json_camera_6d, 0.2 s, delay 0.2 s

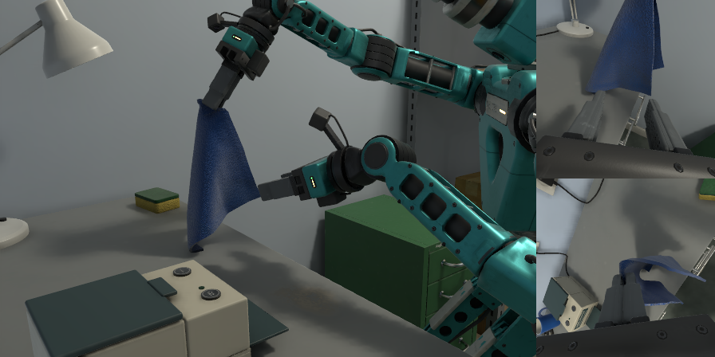R -96 -134 887, -51 86 -1, 24 15 96, 4. L 17 13 849, -73 19 66, 61 -26 75, 54. Camera 1161, -3 -96 -26
{"right": {"position": [-0.096, -0.134, 0.887], "rotation": [-0.827, -0.487, 0.281, 0.235, 0.153, 0.960], "gripper": 0.004}, "left": {"position": [0.017, 0.013, 0.849], "rotation": [-0.310, -0.948, -0.074, 0.613, -0.259, 0.746], "gripper": 0.054}}

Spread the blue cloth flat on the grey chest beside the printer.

{"right": {"position": [-0.096, -0.134, 0.887], "rotation": [-0.827, -0.486, 0.282, 0.237, 0.154, 0.959], "gripper": 0.000}, "left": {"position": [0.036, 0.008, 0.883], "rotation": [-0.405, -0.908, -0.111, 0.405, -0.287, 0.868], "gripper": 0.047}}
